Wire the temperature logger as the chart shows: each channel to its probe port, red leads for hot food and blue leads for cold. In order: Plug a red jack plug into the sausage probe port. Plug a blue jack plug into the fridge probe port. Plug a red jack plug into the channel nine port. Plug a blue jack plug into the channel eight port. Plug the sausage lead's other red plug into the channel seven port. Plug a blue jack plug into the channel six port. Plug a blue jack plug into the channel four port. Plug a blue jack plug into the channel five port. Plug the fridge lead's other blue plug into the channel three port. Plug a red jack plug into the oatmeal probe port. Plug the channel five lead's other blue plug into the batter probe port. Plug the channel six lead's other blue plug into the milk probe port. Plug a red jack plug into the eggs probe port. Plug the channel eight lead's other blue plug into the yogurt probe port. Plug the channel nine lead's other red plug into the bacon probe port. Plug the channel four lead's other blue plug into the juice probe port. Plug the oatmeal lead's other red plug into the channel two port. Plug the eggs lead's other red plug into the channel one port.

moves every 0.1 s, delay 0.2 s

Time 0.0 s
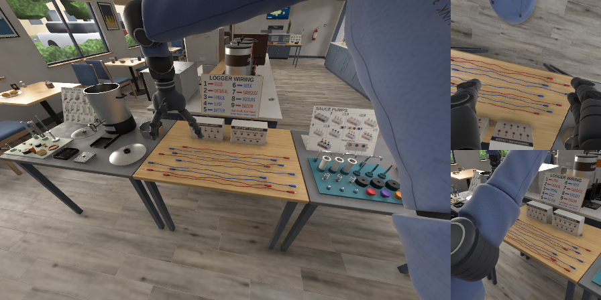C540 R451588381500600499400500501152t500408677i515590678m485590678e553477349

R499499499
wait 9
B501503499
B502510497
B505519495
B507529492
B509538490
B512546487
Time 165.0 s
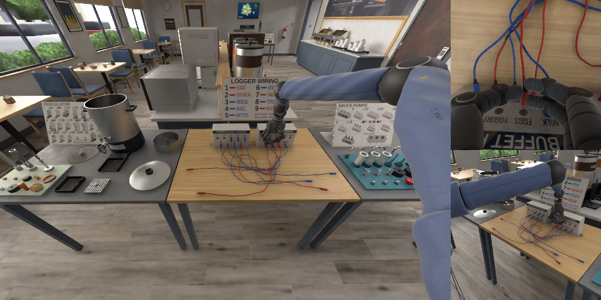C540 R574656455500600508400500499001t500485659i515506661m485512661e618531355

R500499504
R499499504
R499499503
hold
hold
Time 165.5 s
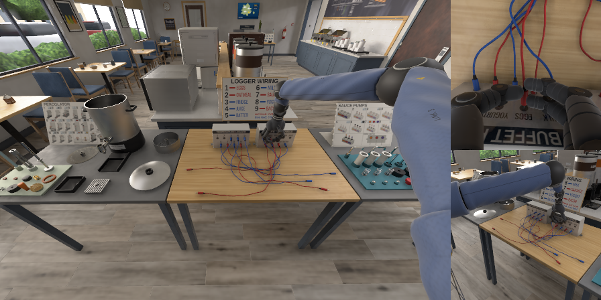C540 R574655457500600509400500499001t500485660i515506661m485511661e617532356

R499499501
R499499502
R499499504
R499499505
R499499506
R499499507
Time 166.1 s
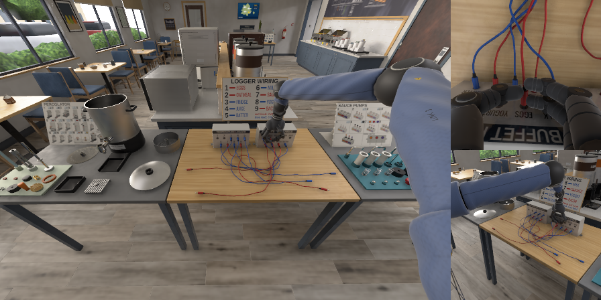C540 R574656458500600509400500499001t500485660i515506661m485511661e616532356

R499499508
R500499504
R500499501
R500499499
R500499497
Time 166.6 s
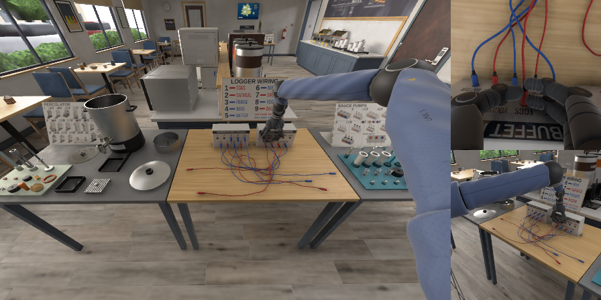C539 R574656460500600509400500499001t500485660i515506661m485511661e614533358

R499499499
R499499501
R499499502t500517489i500487491m500486492
Rt500509494i500496495m500494495
R500499500t500499498i500508498m500503498
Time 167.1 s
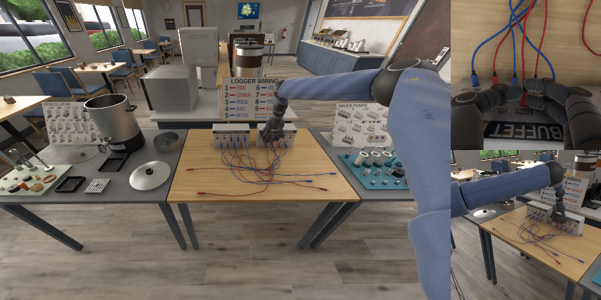C540 R574656460500600509400500499001t500485660i515506661m485511661e615533357

Rt500495499i500512499m500507499
Rt500494501i500512500m500508500
Rt500495501m500508501
Rt500498500i500503500m500507501
R498494496t500497499i500503500m500508501
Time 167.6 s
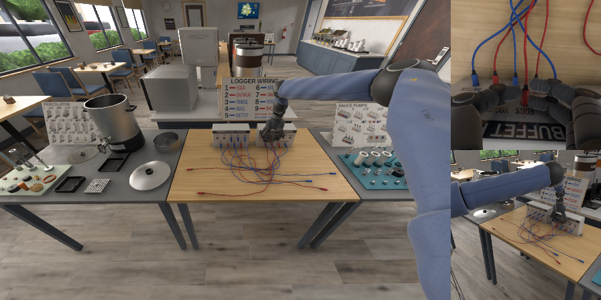C540 R574656460500600509400500499012t500481659i515516660m485515659e615533357

R499484491t500498500i500502500m500506501
R504476481500501499500m500501500e513486491
R514475468500502500500m500498500e529483481
R528480460500508501500t500495500i500504500m500501500e541489474
R544489460499520501500e545498471
